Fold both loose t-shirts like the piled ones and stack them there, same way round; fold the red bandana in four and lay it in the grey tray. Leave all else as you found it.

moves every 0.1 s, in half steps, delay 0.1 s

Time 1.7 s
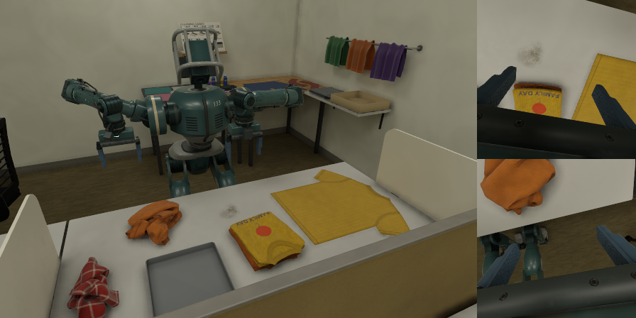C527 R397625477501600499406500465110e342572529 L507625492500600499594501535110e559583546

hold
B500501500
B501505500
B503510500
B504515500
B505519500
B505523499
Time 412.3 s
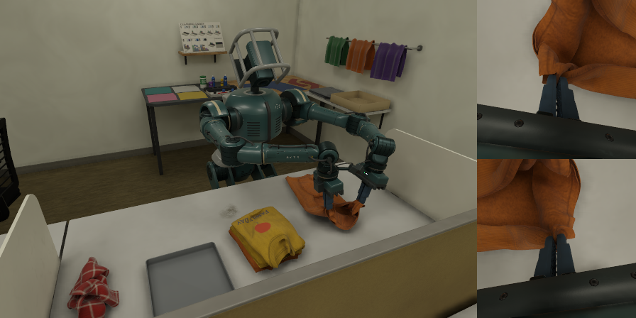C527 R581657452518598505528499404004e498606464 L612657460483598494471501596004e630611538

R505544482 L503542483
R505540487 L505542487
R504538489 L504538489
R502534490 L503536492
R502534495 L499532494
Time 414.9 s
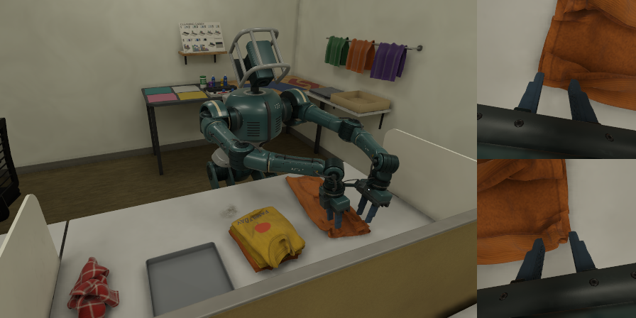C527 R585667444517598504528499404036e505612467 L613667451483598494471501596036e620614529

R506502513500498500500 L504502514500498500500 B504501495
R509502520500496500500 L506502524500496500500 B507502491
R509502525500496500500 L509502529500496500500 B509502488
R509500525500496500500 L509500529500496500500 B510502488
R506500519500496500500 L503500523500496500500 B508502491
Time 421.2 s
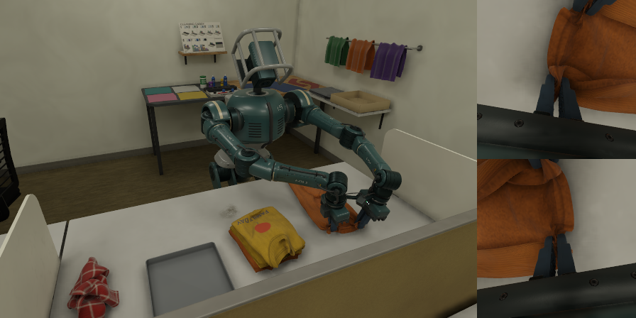C527 R587677449513598517523514404005e510619467 L611677453478597511474483595008e619619521

hold
R499510503501500502490
hold
hold
hold
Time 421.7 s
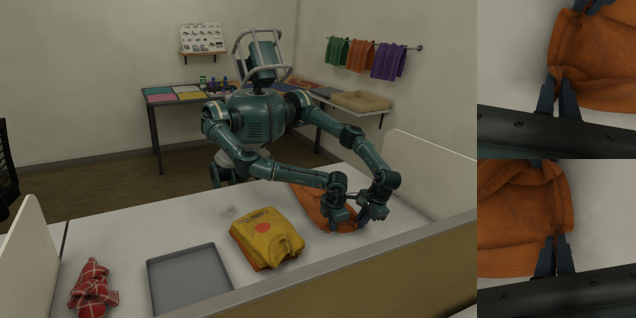C527 R586677450513598517523514404004e510619467 L611677453478597511474483595008e620619521

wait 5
R499496503500500500500 L499500503500500500500
R499484503 L499488503499500498500
R501474502497500499500 L499476503497500499500
R499468503 L499466503496500500500
R498464505496500500500 L498462505496500500500
R497460508496500500500 L499456507495500498500
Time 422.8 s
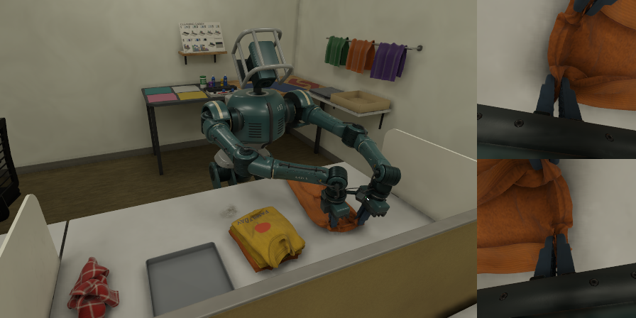C527 R586673450513598516523513403004e508617466 L611672454479597510474485595008e623618523

R497456512495500498500 L497452512495500498500
R496454515 L495450518495500498500
R494452520496500500500 L495448522495500498500
R494450525495500498500 L494446525494500501500
R491452528495500498500e483470490 L491448530494500501500
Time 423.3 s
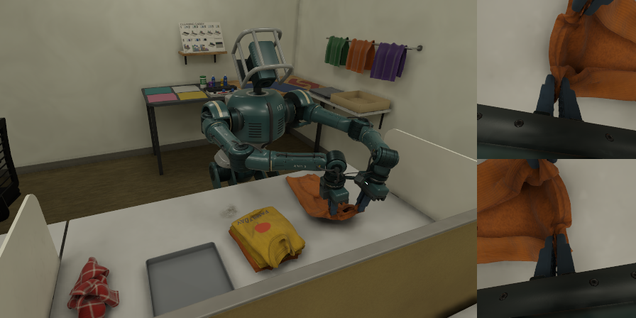C527 R585661454514598512523508403004e504611464 L610660457481598505474490596008e630612529

R490454533496500500500 L489450535493500499500
R490458537496500500500 L489452540495500498500
R488460538495500498500 L488456542495500498500
R488464538495498498500 L488462542495500498500
R489468540496500500500 L488466542496500500500
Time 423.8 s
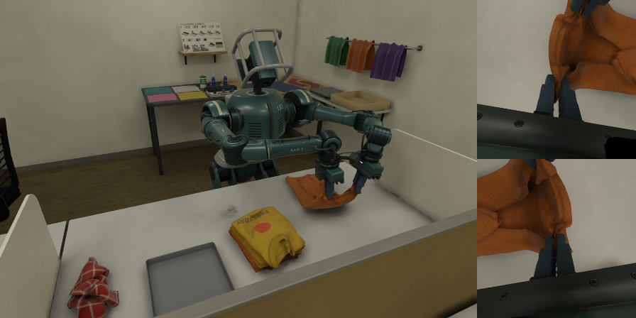C527 R583649463516598506523503403004e500605462 L607646467482598499474497596008e638608538

R489474540497500499500 L488470542496500500500
R489478535 L488476538
R495488522 L493486523
R499496507 L497494508
hold
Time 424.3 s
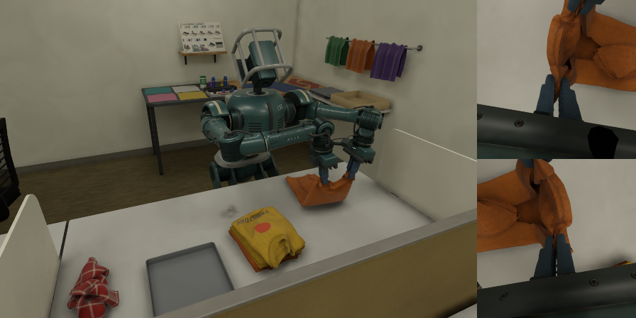C527 R580642472517598504523500403004e498601462 L605639477483598495473500596008e643606545

hold
hold
R500500500498500501500
hold
B496501500
B485503500
